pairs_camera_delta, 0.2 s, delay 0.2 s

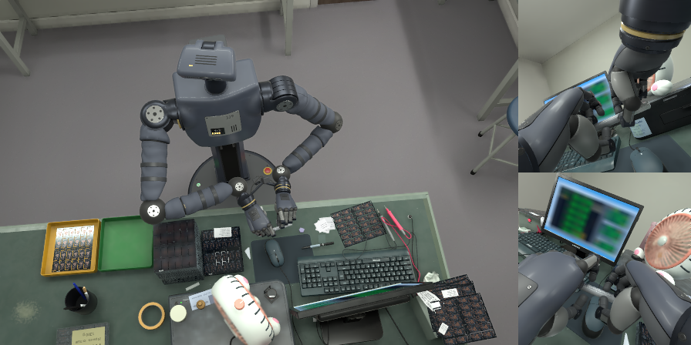R 52 224 1718, 46 58 67, 28 62 -73, 2, tips 18 34 106, 19 57 108, 6 45 63, -10 43 56, -22 42 51. L 80 212 1717, -5 99 10, -16 -11 98, 12, tips 17 -28 107, 18 -66 108, 6 -43 74, -10 -41 66, -21 -39 59. Base. Camera 2531, -3 -44 -90

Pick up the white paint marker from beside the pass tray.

R: position x=+0 y=+0 z=+0 grip=-2 thumb thumb_x=+2 thumb_y=+7 thumb_z=-3 index index_x=+1 index_y=-7 index_z=-4 middle middle_x=+0 middle_y=+0 middle_z=+1 ring ring_x=+0 ring_y=+0 ring_z=+0 little little_x=+1 little_y=+0 little_z=+0 | L: position x=+2 y=+5 z=+1 grip=-5 thumb thumb_x=+0 thumb_y=-4 thumb_z=+0 index index_x=+0 index_y=+4 index_z=+0 middle middle_x=+0 middle_y=+0 middle_z=+0 ring ring_x=+0 ring_y=+0 ring_z=+0 little little_x=+0 little_y=+0 little_z=-1
